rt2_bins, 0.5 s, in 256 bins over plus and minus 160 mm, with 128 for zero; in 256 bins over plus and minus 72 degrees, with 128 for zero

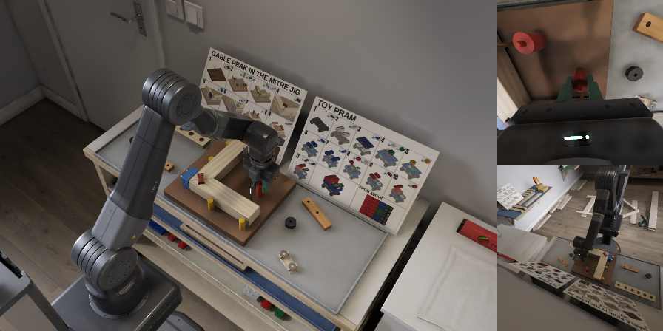R 577 -106 85, 0 0 -100, 0 -100 0, 26. Base. Camera -173 -611 1226, 53 39 -75, 59 -80 0

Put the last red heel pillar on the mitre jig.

0 128 128 124 128 128 128 166 128 128 128
